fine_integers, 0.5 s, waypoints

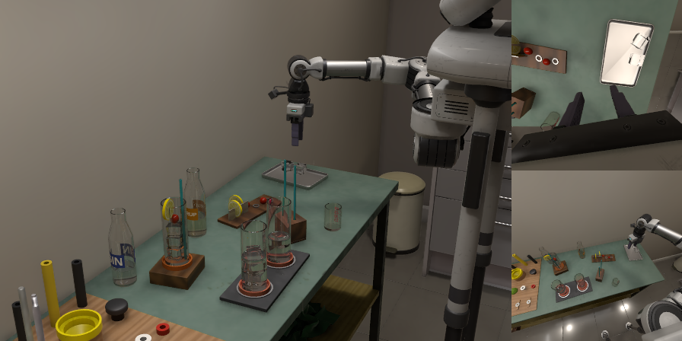R 697 -169 1021, 0 2 -100, 21 -98 -2, 48. Base. Camera -78 1536 1701, 44 -81 -39, -88 -47 -1
69735,-16916,102058,-31044,-3372,-59,4799,0,0,0

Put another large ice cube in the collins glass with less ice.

73814,-28736,95071,-31136,2598,-79,4799,7,11,1
